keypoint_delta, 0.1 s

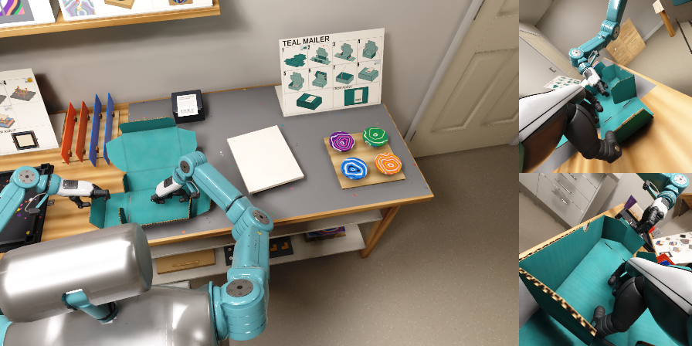R -305 1088 641, 2 100 1, -100 3 -9, 30, tips 16 16 107, 16 79 107, 6 44 74. L -532 1023 601, 23 97 6, -95 24 -20, 27, tips 16 -19 106, 16 -78 108, 6 -44 74. Base. Camera 1887, 0 82 58, 100 0 0

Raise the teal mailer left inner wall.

R497512500514498500500502499t501500500i497514505m500500500 L522505505498502498506499500t500501500i500500500m500500500 B500500500
